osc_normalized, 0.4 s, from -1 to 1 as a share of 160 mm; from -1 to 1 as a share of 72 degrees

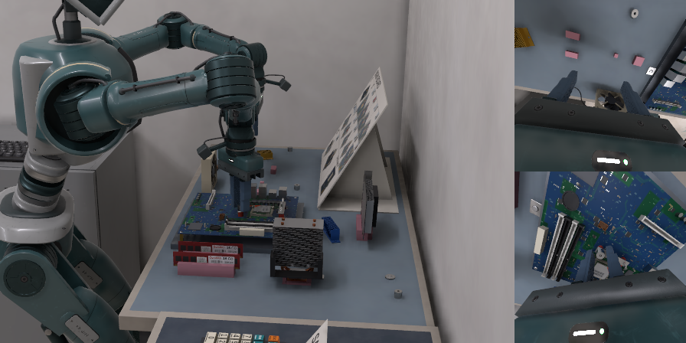R 371 -114 62, 0 0 -100, -44 90 0, 22. L 453 188 125, 1 1 -100, -29 -96 -1, 80. Base. Camera 101 -1721 708, 18 93 -33, 98 -19 0

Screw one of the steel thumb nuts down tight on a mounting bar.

[0.000, 0.000, 0.000, -0.001, 0.000, 0.664, 0.60, 0.000, 0.000, 0.000, 0.000, 0.000, 0.000, -0.45, 0.000, 0.000, 0.000]
